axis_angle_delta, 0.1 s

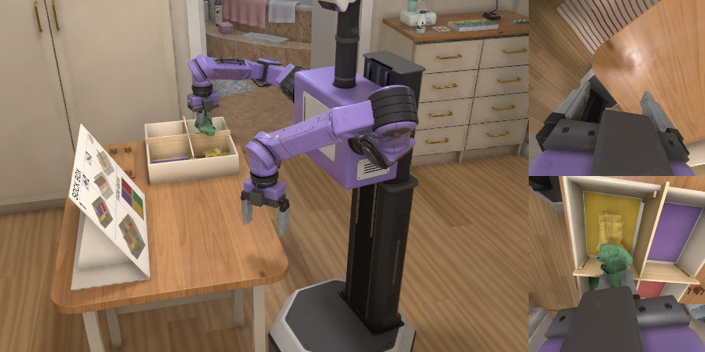R 349 -399 127, 1 1 -100, 100 9 1, 15. L 387 200 107, 0 0 -100, 58 -81 0, 94. Base. Camera 864 1317 917, -34 -81 -48, -92 40 -1

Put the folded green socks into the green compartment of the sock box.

right position: -2.5 -7.2 -0.2; rotation: -0.06 0.08 -0.99 11.1; gripper: 1.2
left position: 0.0 0.0 0.0; rotation: 0.92 -0.39 0.00 0.1
base: 0.0 0.0 0.0
